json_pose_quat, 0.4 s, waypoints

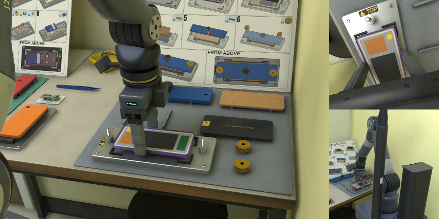R 434 4 37, 0 0 -100, 97 24 0, 72. Base. Camera -53 -324 458, 73 43 -53, 47 -88 -6
{"arm": {"position": [0.434, 0.004, 0.037], "rotation": [0.000, -0.617, -0.787, -0.001], "gripper": 0.072}, "base": [0.000, 0.000, 0.000]}

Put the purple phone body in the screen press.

{"arm": {"position": [0.433, 0.004, 0.034], "rotation": [-0.002, -0.618, -0.786, -0.001], "gripper": 0.062}}
